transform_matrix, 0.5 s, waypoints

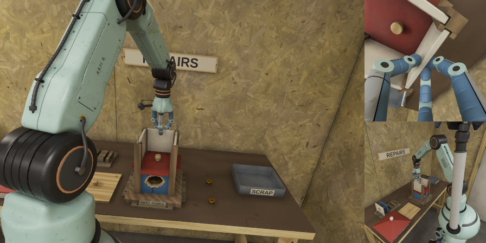R 474 -145 236, 0 -1 -100, 100 0 0, 5, tips 0 -16 146, 5 5 146, -8 5 145. Base. Camera -339 -224 610, 93 -1 -37, 3 -100 9
matrix: -0.004 1.000 0.002 0.474 1.000 0.004 -0.008 -0.145 -0.008 0.002 -1.000 0.236; gripper: 0.005; thumb: 0.000 -0.016 0.146; index: 0.005 0.005 0.146; middle: -0.008 0.005 0.145
base: 0.000 0.000 0.000

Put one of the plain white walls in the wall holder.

matrix: -0.004 1.000 0.003 0.474 1.000 0.004 -0.008 -0.145 -0.008 0.002 -1.000 0.269; gripper: 0.000; thumb: 0.000 0.000 0.138; index: -0.011 -0.007 0.133; middle: 0.009 -0.005 0.133
